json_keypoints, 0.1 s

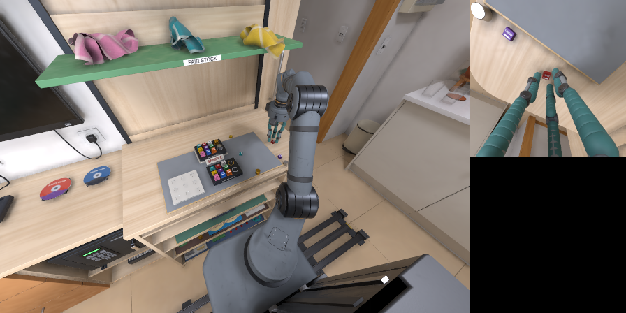R 506 -312 27, 0 0 -100, 20 98 0, 31. Base. Head -24 48. Camera 12 136 582, 61 -28 -74, -41 -91 0
{"arm": {"points": [505.8, -312.2, 146.6, 501.0, -337.1, 26.6, 511.1, -287.5, 26.6]}, "base": [0.0, 0.0, 0.000], "head": [-0.423, 0.833]}

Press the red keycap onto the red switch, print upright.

{"arm": {"points": [504.1, -311.6, 140.6, 499.2, -336.3, 20.6, 509.2, -286.7, 20.6]}, "base": [0.0, 0.2, 0.000]}
